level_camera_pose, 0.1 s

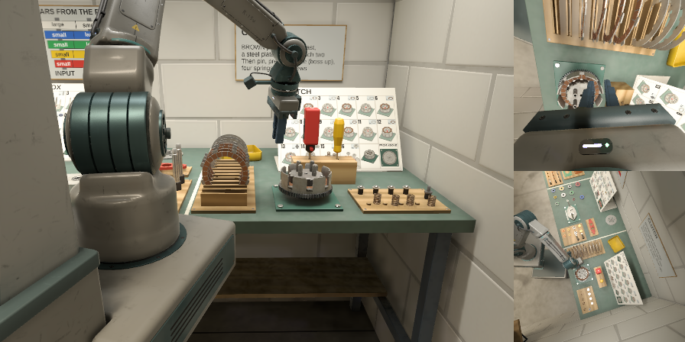R 57 206 933, -7 97 23, -24 -24 94, 18. Base. Camera 1155, 0 31 95, 100 -1 0
R514552483493597523476476594018 B500500500

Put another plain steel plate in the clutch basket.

R504552492495598517482483597018
